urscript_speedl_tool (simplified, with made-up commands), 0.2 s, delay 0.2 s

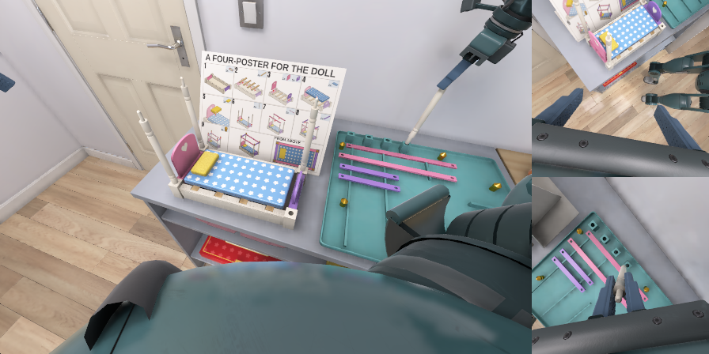R 459 247 531, -17 97 19, 72 -1 70, 15. L -366 141 250, 41 90 17, 39 0 -92, 110. Base. Head -27 49. Camera 494, 0 76 65, 100 0 0

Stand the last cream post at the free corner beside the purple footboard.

right: speedl(in_tool([0.029, -0.236, -0.006, 0.09, 0.00, -0.55]), a=5)
right: rq_move(255)
left: speedl(in_tool([0.000, 0.000, 0.000, 0.00, 0.00, 0.00]), a=5)
left: rq_move(0)
set_base([0.000, 0.000, 0.00])
set_head([0.00, 0.00])
